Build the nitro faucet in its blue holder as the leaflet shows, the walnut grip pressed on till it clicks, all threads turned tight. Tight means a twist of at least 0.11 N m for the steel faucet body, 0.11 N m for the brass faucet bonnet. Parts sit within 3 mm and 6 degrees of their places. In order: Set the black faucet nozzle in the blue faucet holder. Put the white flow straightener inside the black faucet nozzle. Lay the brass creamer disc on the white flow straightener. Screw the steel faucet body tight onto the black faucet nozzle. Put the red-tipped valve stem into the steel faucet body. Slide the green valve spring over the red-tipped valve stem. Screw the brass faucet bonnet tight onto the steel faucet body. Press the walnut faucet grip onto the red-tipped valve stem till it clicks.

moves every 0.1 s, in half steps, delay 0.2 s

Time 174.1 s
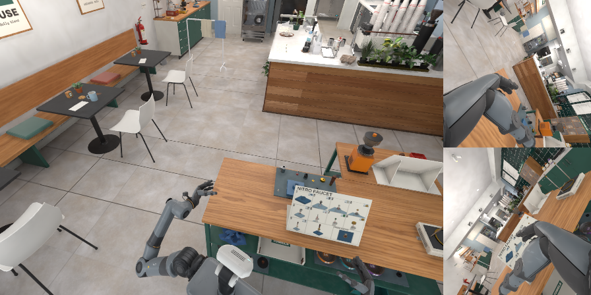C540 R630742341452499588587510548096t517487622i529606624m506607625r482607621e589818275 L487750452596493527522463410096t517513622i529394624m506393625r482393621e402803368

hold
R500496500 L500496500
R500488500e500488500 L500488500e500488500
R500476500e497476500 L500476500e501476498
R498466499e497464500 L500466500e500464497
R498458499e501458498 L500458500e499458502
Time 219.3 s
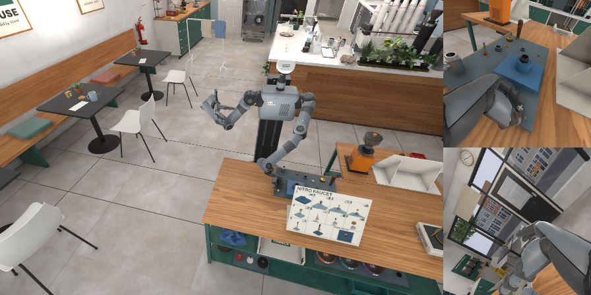C540 R512697563585499447447510416096t517487622i529606623m506607625r482607621e516772641 L602818504506572431411473464010t517472624i525435625m506456575r487460567e641737564

Li500506500
Lt500494500i499507500
Lt500494500i499507500
Lt500498500
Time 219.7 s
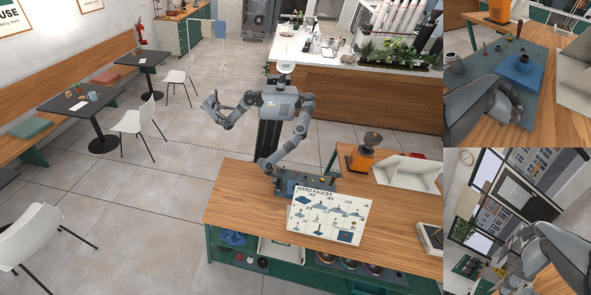C540 R512697563585499447447510416096t517487622i529606623m506607625r482607621e516772641 L602818504506572431411473464001t517466624i525441625m506456575r487460567e641737564

Lt501495498i500505497m500500499r500500499
Lt501491497i499509496m500500497r500500497
Lt501490496
Lt501490497i499509497m500500497r500500497
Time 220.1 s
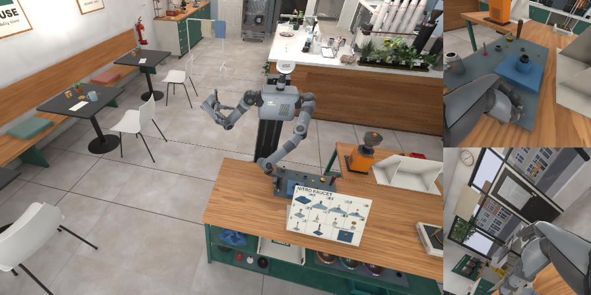C540 R512697563585499447447510416096t517487622i529606623m506607625r482607621e516772641 L602818504506572431411473464000t516465624i524444625m506456574r487460566e641737564

Lm500500497r500500497
Lt502491498m500500497r500500497
hold
L500498500t503491498m500500497r500500497
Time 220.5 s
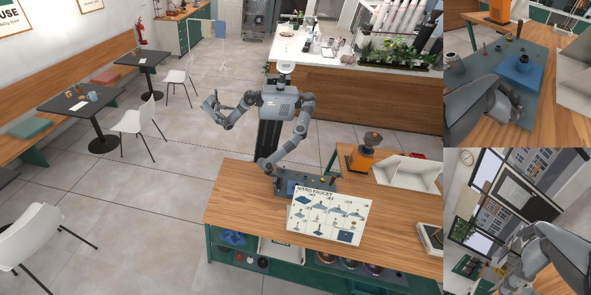C540 R512697563585499447447510416096t517487622i529606623m506607625r482607621e516772641 L602818504506572431411473464000t515464624i524445625m506456570r487460562e641737564

L500488500498504499500
L503474500498510499500t503491497m500500497r500499497
L512458501500520500500
L522448503502528501500m500500497r500499499
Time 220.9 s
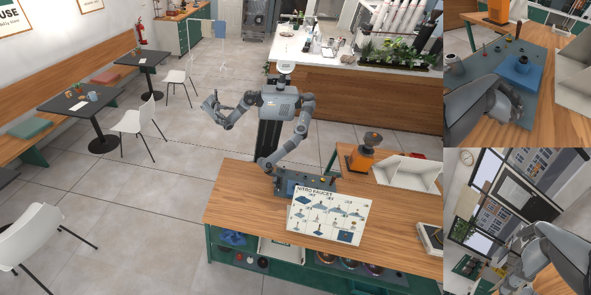C540 R512697563585499447447510416096t517487622i529606623m506607625r482607621e516772641 L602816504505571430410473466000t516464624i524444625m506456567r487460559e642736564

L541446507502530501500
L560450512500530500500m500499498r500499499e606452474
L576462517501530498500e617456486
L587472519501530498500e616450498
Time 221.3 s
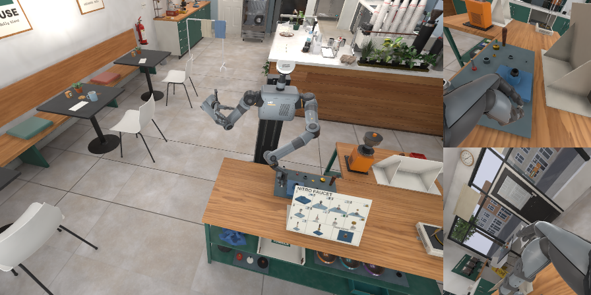C540 R512697563585499447447510416096t517487622i529606623m506607625r482607621e516772641 L609805505490571431405472486000t516464624i524444625m506456564r487458557e659727556

L591484520500530500500e612450510
L591492520500530500500e607454521
L579494516501530498500e595462528
L561496514501530498500
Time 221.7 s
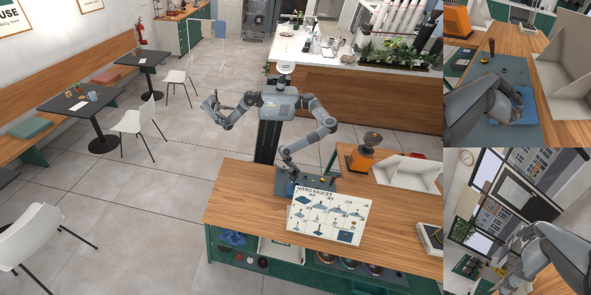C540 R512697563585499447448510416096t517487622i529606623m506607625r482607621e516773641 L627800509474571435404472509000t516464624i524444625m506455563r486458556e684717555

L543498508501530498500
L528498505500528500500
L513498502500518500500
hold
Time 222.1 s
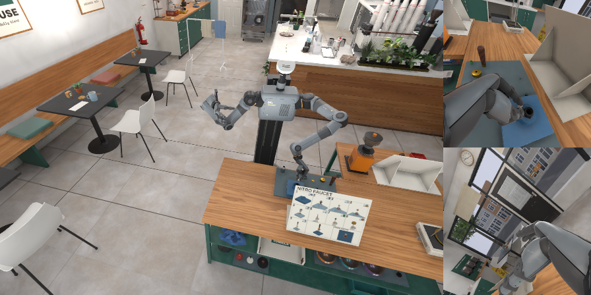C540 R512697563585499447448510416096t517487622i529606623m506607625r482607621e516773641 L639799511460571443409473530000t516464624i524444625m506455563r486458556e702709562

hold
hold
hold
L502500501
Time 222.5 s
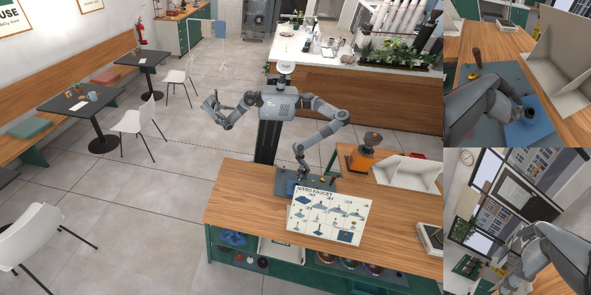C540 R512697563585499447447510416096t517487622i529606623m506607625r482607621e516773641 L640799512457571445410473535000t516464624i524444625m506455563r486458556e706708564

hold
hold
hold
L492502490
L483502479
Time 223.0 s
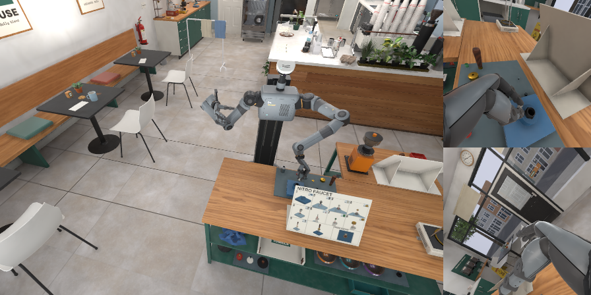C540 R512697563585499447447510416096t517487622i529606623m506607625r482607621e516773641 L640799512457571445410473535000t516464624i524444625m506455563r486458556e706708564

L478504472
L479506471
L485510480
L493514493
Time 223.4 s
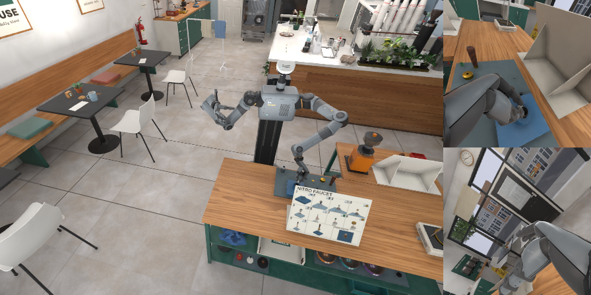C540 R512697563585499447447510416096t517487622i529606623m506607625r482607621e516773641 L636800506457571445410473535000t516464624i524444625m506455563r486458556e701710562

L500510500
L502504501
Lt504491497i499510496r500499500
hold
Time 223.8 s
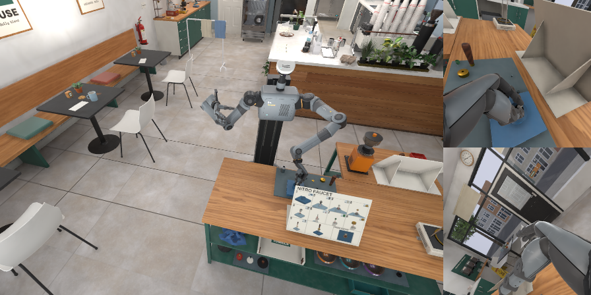C540 R512697563585499447447510416096t517487622i529606623m506607625r482607621e516773641 L635802505457571445410473535000t516464624i524444625m506455563r486458556e700711561

hold
hold
hold
L500502500t502493499i499507498
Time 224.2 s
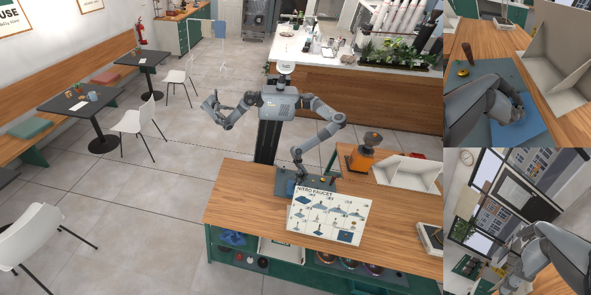C540 R512697563585499447447510416096t517487622i529606623m506607625r482607621e516773641 L635802505457571445410473535000t517464624i524445625m506455563r486457556e700711561

Lt501498499i500502499
Lt500501500i500499500
Lt500501500
Lt500502500i500498500
Lt500502500i500498500
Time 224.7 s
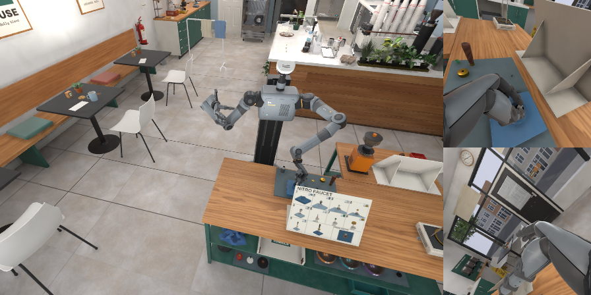C540 R512697563585499447447510416096t517487622i529606623m506607625r482607621e516773641 L635802505457571445410473535000t517466624i524444625m506455563r486457556e700711561

Lt501505500i501493500m500500502r500501502
Lt500504500i500495500m500501506r500501505
Lt500502500m500500506r500501505
Lm500500506r500501505
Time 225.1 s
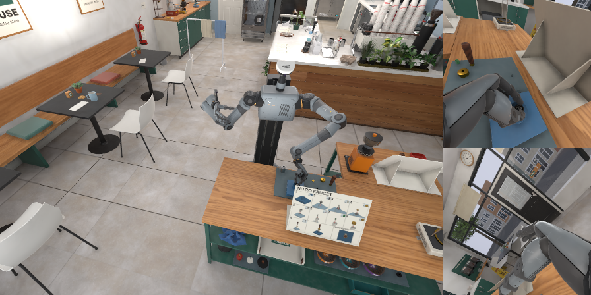C540 R512697563585499447447510416096t517487622i529606623m506607625r482607621e516773641 L635802505457571445410473535004t517468624i525440625m506455564r486457557e700711561

Lm500500505r500501505
Lm500501505r500501504
Lr500501503
hold
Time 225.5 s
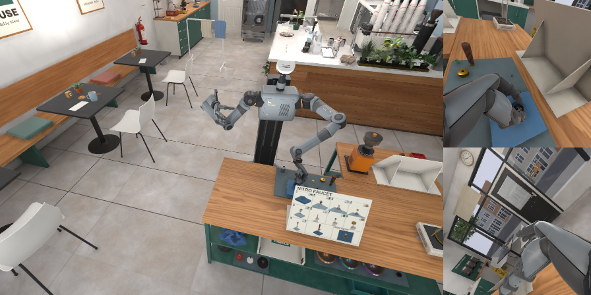C540 R512697563585499447447510416096t517487622i529606623m506607625r482607621e516773641 L635802505457571445410473535008t517471624i525437625m506456572r487459564e700711561

hold
Lt500501500i500498500
Lt499509502i501487502
Lt500525502i503472502
Lt500535499i503465499
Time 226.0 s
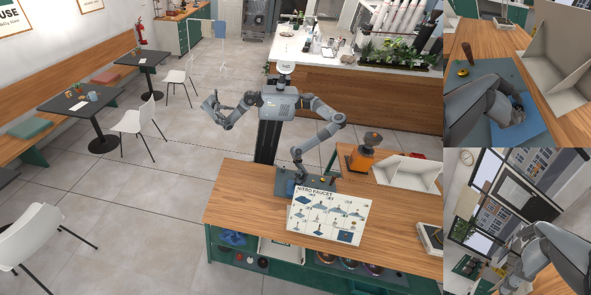C540 R512697563585499447447510416096t517487622i529606623m506607625r482607621e516773641 L635802505457571445410473535012t517473624i525433626m506456575r487460567e700711561

Lt501532496i503472496
hold
hold
hold
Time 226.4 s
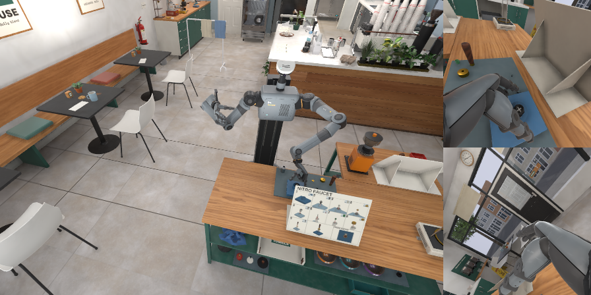C540 R512697563585499447447510416096t517487622i529606623m506607625r482607621e516773641 L635802505457571445410473535065t517508623i529397625m506456575r487460567e700711561

hold
L502488501506496499500t500495501i500505501
L505476503510492497500t500489502i499511502
L520480509515488493500t500489501i499511501
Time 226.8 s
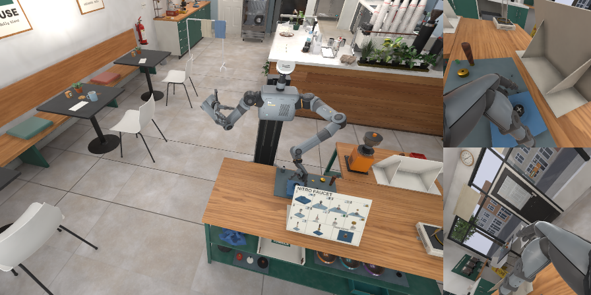C540 R512697563585499447447510416096t517487622i529606623m506607625r482607621e516773641 L635802505457572445410473535071t517513622i529395624m506456575r487460567e700711561

L535492517520484492500t500489499i499512497
L541502521522482493500t499489493i499510493
L544512524523482492500t500487486i500511487
L547520523523482492500t500488486i499511487
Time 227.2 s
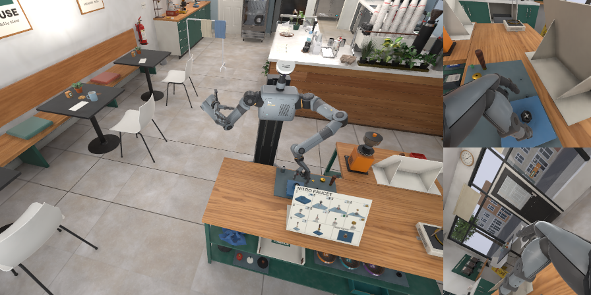C540 R512697563585499447447510416096t517487622i529606623m506607625r482607621e516773641 L641799508466580451406474522047t517498623i527412624m506456575r487460567e701708562

L546522522523482492500t500490491i499510492
L546522522523482492500t500490496i499510496
L546522522523482492500t500490499i499509499
L546522522523482492500t500491500
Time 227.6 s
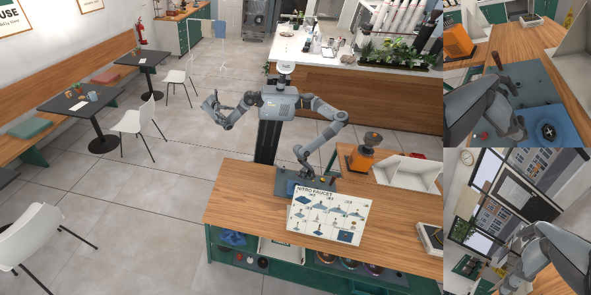C540 R512697563585499447447510416096t517487622i529606623m506607625r482607621e516773641 L651803514478590462403478504025t517482608i526426610m506456575r487460567e704709563

L547522523523482492500t500494500i500505500
L547522523523482492500t500504499i500502499
L546522522523482492500t500505500i500502500
L546522522523482492500t500499500
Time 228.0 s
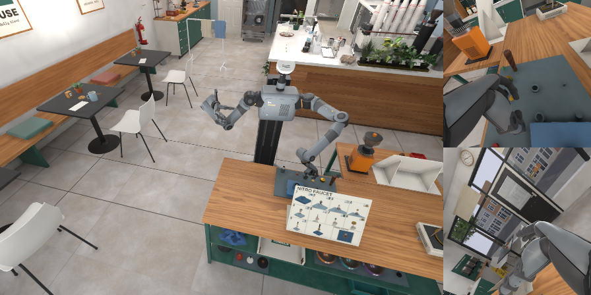C540 R512697563585499447447510416096t517487622i529606623m506607625r482607621e516773641 L662809519488596476402485487010t517472608i526435609m506456575r487460567e705711564

L544522521521482490500t500497500
L534516514521482490500t500496500
L523510509520484492500t500499499i500503499
L511506505513490495500t500499500i500500501
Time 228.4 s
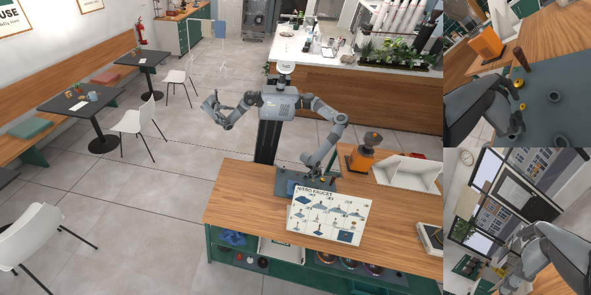C540 R512697563585499447447510416096t517487622i529606623m506607625r482607621e516773641 L672813525497600492404495472011t517474608i526436609m506456575r487460567e706714564

Lt500499499i500502499
Lt500499500i500499500
Li500499500
hold
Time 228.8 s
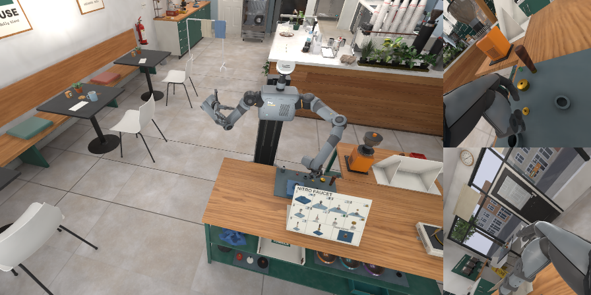C540 R512697563585499447447510416096t517487622i529606623m506607625r482607621e516773641 L674815526500600500406500465008t517472607i525437608m506456575r487460567e704717563

hold
L497510500
L497522500
L498528499
L500526500
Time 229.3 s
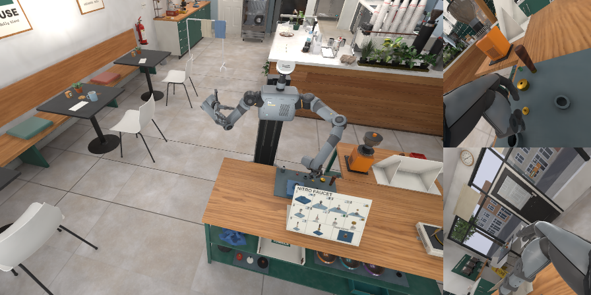C540 R512697563585499447447510416096t517487622i529606623m506607625r482607621e516773641 L674815526500600500406500466009t517471607i525436609m506456575r487460567e704717563

L500524500
L500518500
L500510500
hold
